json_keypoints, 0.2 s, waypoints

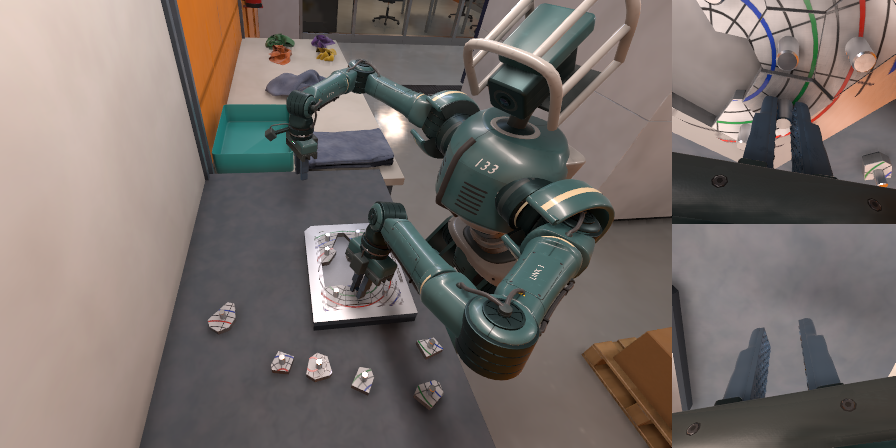R 442 -289 125, 1 1 -100, 25 -97 -1, 26. L 385 109 56, 22 9 -97, -36 93 0, 13. Base. Camera 598 539 693, -23 -70 -68, -96 26 6
{"right": {"points": [440.8, -290.6, 244.8, 436.3, -267.2, 125.0, 447.6, -311.6, 124.7]}, "left": {"points": [359.0, 98.1, 172.8, 378.9, 124.1, 56.1, 390.7, 93.2, 56.0]}, "base": [0.0, 0.0, 0.000]}

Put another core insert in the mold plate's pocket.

{"right": {"points": [440.6, -290.7, 244.9, 436.1, -267.2, 125.1, 447.4, -311.6, 124.8]}, "left": {"points": [358.7, 98.1, 169.4, 381.2, 118.2, 52.8, 388.5, 99.2, 52.7]}}
